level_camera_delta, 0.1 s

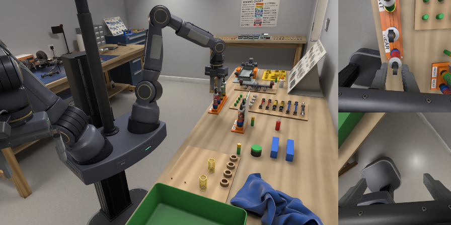R -345 334 427, 1 100 0, -92 1 -40, 110. L 220 448 1132, -1 100 0, 80 1 -60, 27. Base. Camera 589, -3 45 89, 100 7 0

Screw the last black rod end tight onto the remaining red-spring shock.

R500500500 L500500500500495500473 B500500500
